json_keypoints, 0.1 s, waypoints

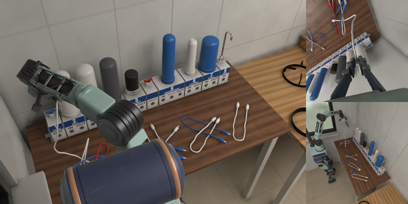R 611 204 415, 45 -16 -88, 33 94 0, 14. Base. Camera -308 193 1298, 62 -27 -74, -40 -92 -1
{"arm": {"points": [557.0, 222.9, 520.2, 605.3, 187.9, 414.6, 616.7, 220.2, 414.7]}, "base": [0.0, 0.0, 0.000]}

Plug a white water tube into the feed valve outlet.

{"arm": {"points": [568.6, 221.6, 432.2, 620.9, 207.2, 324.7, 622.6, 227.2, 324.7]}, "base": [-0.2, -1.0, 0.000]}
